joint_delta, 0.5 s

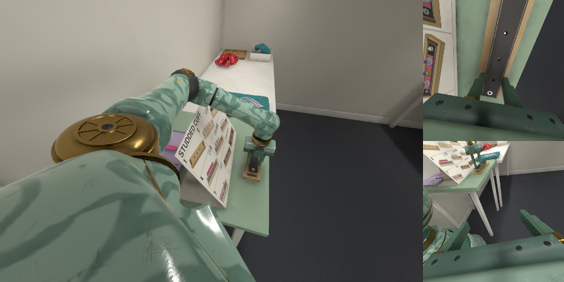R joints -39 41 11 129 -94 53 -94, 276 -215 70, 42 81 -42, 89 -45 3, 110. L joints 87 57 -104 97 104 -80 -70, 470 329 47, 0 0 -100, 71 -71 0, 37. Torso joints 330. Base. Head 60 45. Camera 110 71 569, 35 62 -70, 87 -50 0

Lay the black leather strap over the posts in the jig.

L485495500490486515494490 B500500500
